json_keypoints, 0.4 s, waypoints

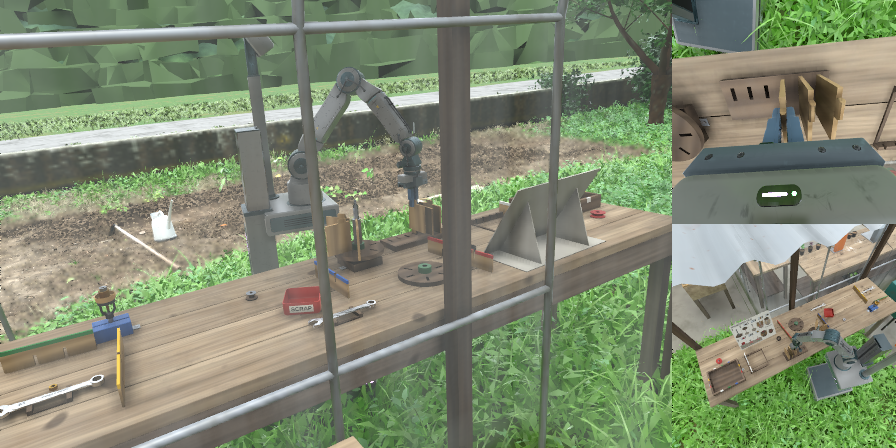R 445 -240 949, 1 0 -100, 97 24 1, 7. Base. Camera -288 -1989 1464, 22 93 -29, 96 -25 -9
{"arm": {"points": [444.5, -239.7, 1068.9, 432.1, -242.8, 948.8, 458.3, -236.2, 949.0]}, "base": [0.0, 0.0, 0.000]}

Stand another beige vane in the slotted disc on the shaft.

{"arm": {"points": [393.2, -282.3, 1122.9, 383.7, -285.8, 1002.9, 402.3, -278.3, 1002.9]}, "base": [0.0, 0.0, 0.001]}
